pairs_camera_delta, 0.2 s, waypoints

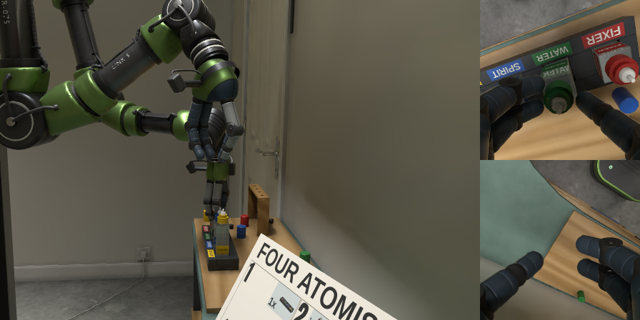R -44 -13 758, -3 99 16, -69 -14 71, 28, tips 0 -23 145, 12 22 146, -12 22 147. L -55 135 1154, -2 99 16, 29 -15 95, 27, tips 0 22 145, 12 -22 147, -12 -21 147. Base. Camera 1251, 3 -99 -16

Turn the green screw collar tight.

R: position x=+0 y=+0 z=+0 grip=-1 thumb thumb_x=+0 thumb_y=+0 thumb_z=+0 index index_x=+0 index_y=+0 index_z=+0 middle middle_x=+0 middle_y=+0 middle_z=+0 | L: position x=-1 y=-1 z=+1 rotation rx=+1.3 ry=-31.7 rz=-4.6 grip=-1 thumb thumb_x=+0 thumb_y=+0 thumb_z=+0 index index_x=+0 index_y=+0 index_z=+0 middle middle_x=+0 middle_y=+0 middle_z=+0 | base forward=-1 left=+0 turn_left=+0.0
